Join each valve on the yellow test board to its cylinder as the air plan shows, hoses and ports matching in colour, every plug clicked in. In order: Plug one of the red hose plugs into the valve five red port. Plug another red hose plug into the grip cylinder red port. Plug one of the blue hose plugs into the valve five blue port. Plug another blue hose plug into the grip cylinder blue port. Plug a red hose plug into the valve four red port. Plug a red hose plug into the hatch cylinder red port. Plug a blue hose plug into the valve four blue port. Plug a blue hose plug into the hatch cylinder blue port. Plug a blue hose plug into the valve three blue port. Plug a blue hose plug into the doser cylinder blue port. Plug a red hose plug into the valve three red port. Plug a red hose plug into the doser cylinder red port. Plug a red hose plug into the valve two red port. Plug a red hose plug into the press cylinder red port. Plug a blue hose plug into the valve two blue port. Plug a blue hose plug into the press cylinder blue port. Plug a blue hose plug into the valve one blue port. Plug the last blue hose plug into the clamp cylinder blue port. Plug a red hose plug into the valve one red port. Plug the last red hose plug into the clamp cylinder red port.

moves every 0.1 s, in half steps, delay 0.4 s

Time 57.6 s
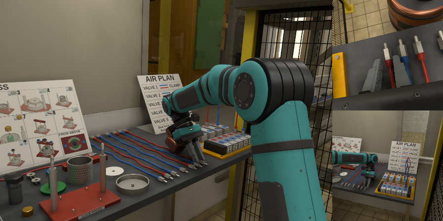C513 R534601480541581457427500431012

R501474499506500506500
R506452503510500510500
R517432508517500517500
R527432518522500521500
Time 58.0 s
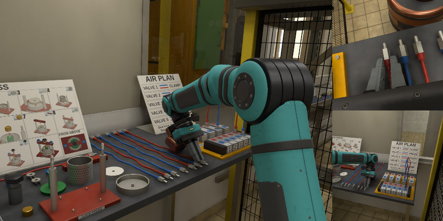C513 R534601480541581457427500431012

R537434524528500526500
R543438530529500528500
R546440530531500529500
R546444533531500529500
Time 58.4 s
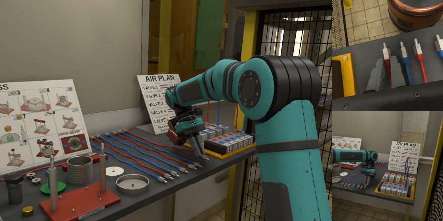C513 R536593481535586463427500431012

R548442531532500527500
R548442531532500527500
R548442531532500527500
R548444531531500529500
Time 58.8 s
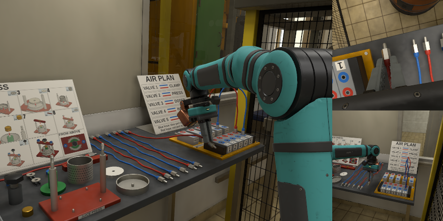C513 R544582487518596480427499431012

R548446531531500529500
R546450533531500529500
R543460538532500530500
R541474544533500529500
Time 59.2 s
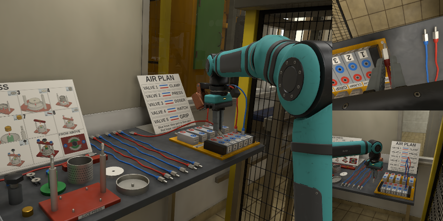C513 R553572493500600499427500431012

R538492550532500527500
R535506556530500529500
R534514560530500529500
R533518561530500529500
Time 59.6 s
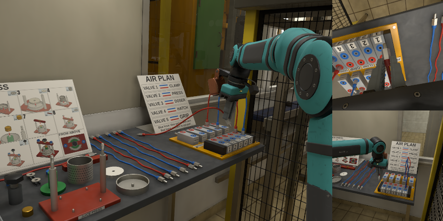C513 R561564501481596519427499431011

R531518560532500528500
R531518560532500528500
R532522562530500529500
R528528563530502529500
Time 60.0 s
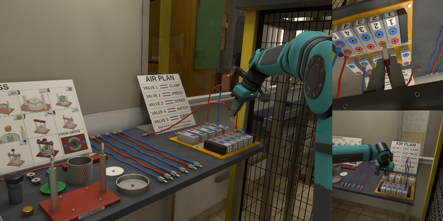C513 R568565512464586537428499431011

R517538563524502524500
R504546556517500517500
R494546544509500508500
R491538533
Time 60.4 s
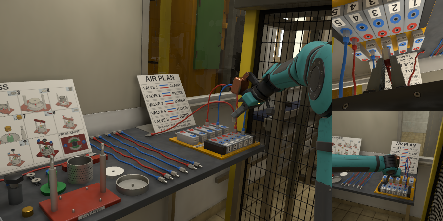C513 R574569524450570552428500431011

R492520514
R496508504
hold
hold
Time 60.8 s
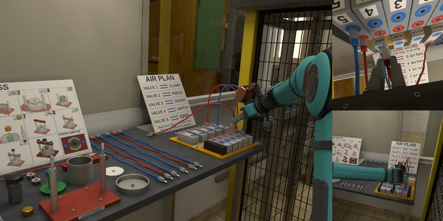C513 R575578534444559558428499431011

hold
hold
R500502497501500496500
R500508497503500491500
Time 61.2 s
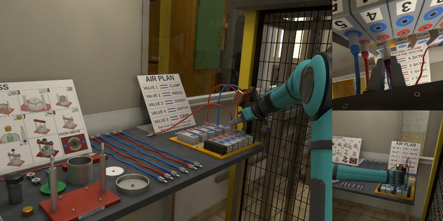C513 R574580535444559558427500431012

R500508497503500491500
R500506497
R503510497
R501514496
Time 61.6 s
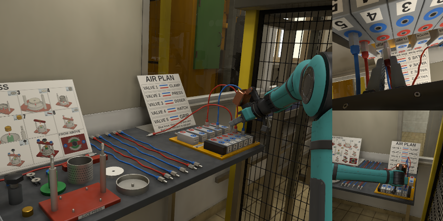C513 R574581536445560559427501431012

R500510497
hold
hold
R500506497
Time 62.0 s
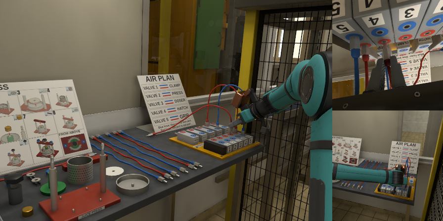C513 R574583535447561559428504431012

R499512499
R500518500
R500520500
R501524499
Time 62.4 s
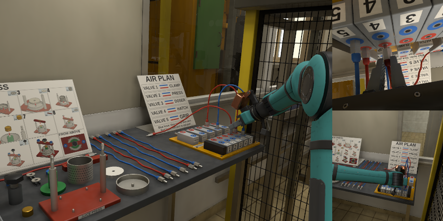C513 R574584535447560559427504431012

R501528499
hold
R499516499
R499504499
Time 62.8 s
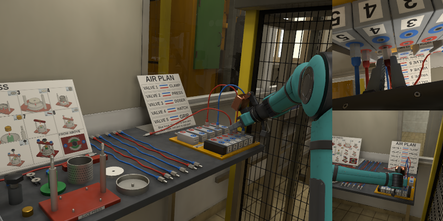C513 R574586535446560560427504431012

R499494499
R499492499
hold
hold
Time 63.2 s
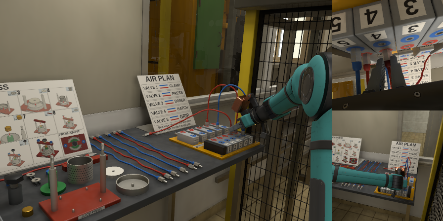C513 R574586535446559560427503431012

R501496496500500500500
hold
hold
hold
R500496497500500500510
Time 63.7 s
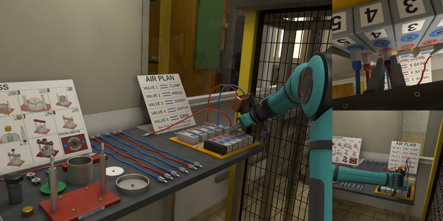C513 R574586535447561559428503431012

R500496497500500500507
R501494496
R508480486
R516460474501498501500
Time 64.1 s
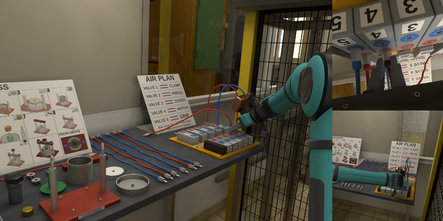C513 R574586535447561559427503431021

R503440456500492497500
R476434444500484494500
R439434440497476492500
R414442442496470490500
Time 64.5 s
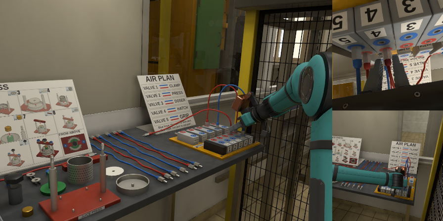C513 R575584533447561558428503431019

R397450452494466487500
R390456465494464487500
R391470494494464487500
R393484525494466490506
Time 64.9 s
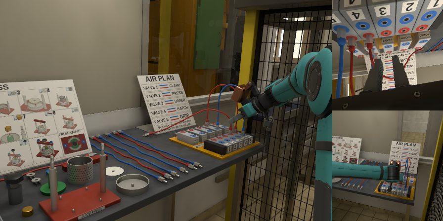C513 R566572523442564550438505422019

R396500552494468489500
R398506564495468489500
R402508567495468489500
R403508568497470491500
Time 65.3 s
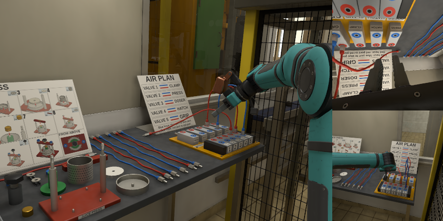C513 R546566521439571535457507410025

R405512566495470491500
R402516561496470491500
R400526552496470491500
R397536541497470490500
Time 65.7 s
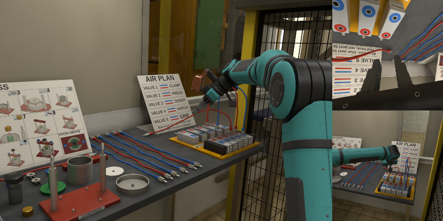C513 R528568534439577520476506403025

R396546531495470490500
R399550526496470490500
R408550521496472492500
R421548517496476492500
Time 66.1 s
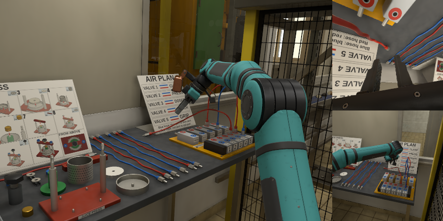C513 R509573545442581506496504400025

R442546512497484494500
R467542507498490498500
R486528500
hold
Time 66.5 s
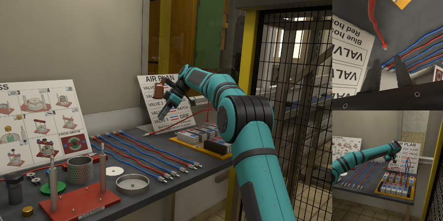C513 R491583549448585493514501401025

hold
hold
R498512498500512500500
R494528497500524502500
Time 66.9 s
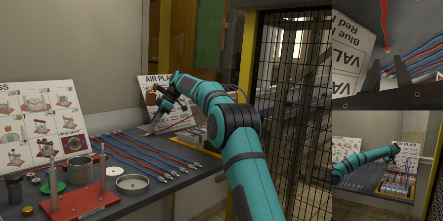C513 R487589551449585490519500402025

R493538495501534504500
R495536493501534504500
R496532494502530504500
R496524494500522502500
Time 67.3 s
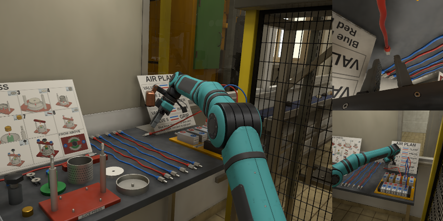C513 R486592551448585493512500401025

R498514496500512502500
hold
hold
hold
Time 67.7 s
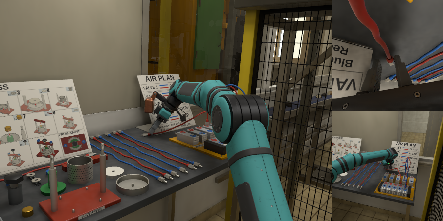C513 R485599550446584504493500400025

R500496496500500500475
hold
hold
hold
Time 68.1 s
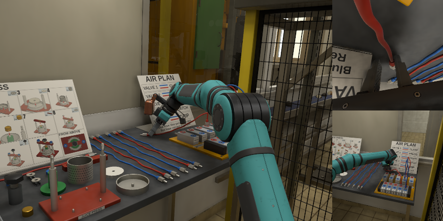C513 R485600550445584505491500400025

hold
hold
R500496498502500500520
hold
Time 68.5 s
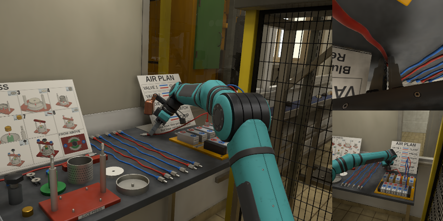C513 R485600550445584505491500400005

hold
R502496498
R502484498
R502464498
R504448498
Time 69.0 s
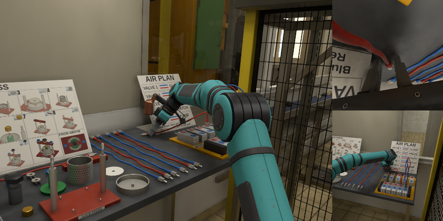C513 R485600550445584505491500400025

R508446497
R510460497
R506476497
hold
